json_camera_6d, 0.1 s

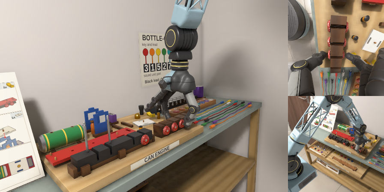R 120 81 701, 0 97 24, -68 -18 71, 60, tips 0 -43 176, 30 125 157, 0 41 178, -30 125 157. Camera 280, -6 -98 -19
{"arm": {"position": [0.120, 0.081, 0.701], "rotation": [-0.729, 0.167, -0.664, -0.685, -0.178, 0.707], "gripper": 0.060, "thumb": [0.000, -0.043, 0.176], "index": [0.030, 0.125, 0.157], "middle": [0.000, 0.041, 0.178], "ring": [-0.030, 0.125, 0.157]}}

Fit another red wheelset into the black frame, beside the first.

{"arm": {"position": [0.120, 0.081, 0.702], "rotation": [-0.729, 0.168, -0.664, -0.685, -0.179, 0.706], "gripper": 0.059, "thumb": [0.000, -0.042, 0.176], "index": [0.030, 0.124, 0.157], "middle": [0.000, 0.040, 0.178], "ring": [-0.030, 0.124, 0.157]}}
